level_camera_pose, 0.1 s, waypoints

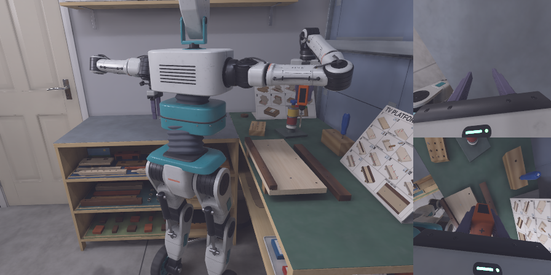R 427 259 1135, 0 100 0, 87 0 -49, 42. L -315 445 1532, 0 100 0, 21 0 98, 60. Base. Camera 542, -1 36 93, 100 2 0
R607565534500600500587500451042 L421611633500600500521500598060 B500500500

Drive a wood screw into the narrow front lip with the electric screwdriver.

R601569553499600498587500452032 L421611633500600500522500598060 B501500500
